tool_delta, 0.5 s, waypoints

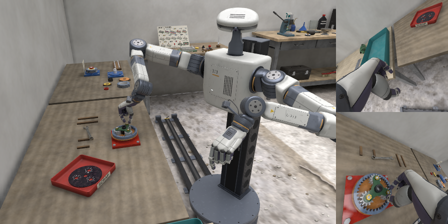R -221 617 1173, 1 100 0, -90 0 43, 7, tips 15 31 125, 15 63 125, 6 44 74, -10 40 66, -22 40 59. L 180 543 714, 0 100 0, 84 0 54, 32, tips 15 -14 124, 15 -79 126, 6 -43 74, -9 -40 66, -21 -39 60. Base. Camera 705, 0 44 90, 100 1 0

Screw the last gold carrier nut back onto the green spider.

R500501501499501375500i500500500m500500500r500500499l500500500 L500500500500500500501t500501500i500500500m500500500r500500500l500500500 B500500500
